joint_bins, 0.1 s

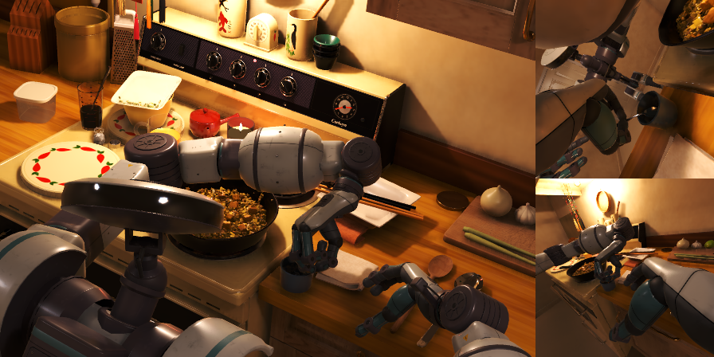R joints 118 99 -70 133 -49 44 -162, 503 -261 122, -17 69 -70, 94 33 11, 98, tips 21 -1 153, 30 117 155, 6 117 155. L joints 126 15 -81 82 148 -110 -127, 591 -105 66, -39 -37 -84, 89 -38 -24, 0, tips 25 -49 133, 27 -69 136, 9 -54 88. Torso joints 277. Camera -703 -735 1173, 73 43 -53, 54 -84 7

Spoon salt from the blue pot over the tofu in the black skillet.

128 128 128 128 128 128 128 210 128 128 128 128 128 128 128 128 128 129 128 126 129 125 129 131 1 128 128 128 128 128 128 128 128 128 128
